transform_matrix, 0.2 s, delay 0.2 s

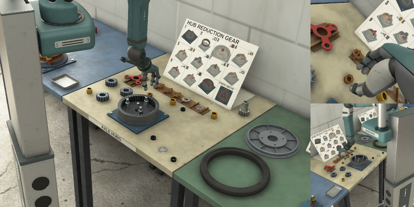R 480 224 61, -2 2 -100, 91 41 -1, 34, tips 15 22 125, 24 71 126, 6 71 126. Base. Camera -263 -1368 1084, 37 76 -54, 91 -42 3
matrix: -0.411 0.912 -0.019 0.480 0.911 0.411 0.018 0.224 0.024 -0.010 -1.000 0.061; gripper: 0.034; thumb: 0.015 0.022 0.125; index: 0.024 0.071 0.126; middle: 0.006 0.071 0.126
base: 0.000 0.000 0.000

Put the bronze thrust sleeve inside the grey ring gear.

matrix: -0.411 0.912 -0.016 0.484 0.911 0.411 0.026 0.228 0.030 -0.004 -1.000 0.041; gripper: 0.031; thumb: 0.015 0.023 0.125; index: 0.024 0.070 0.126; middle: 0.006 0.070 0.126
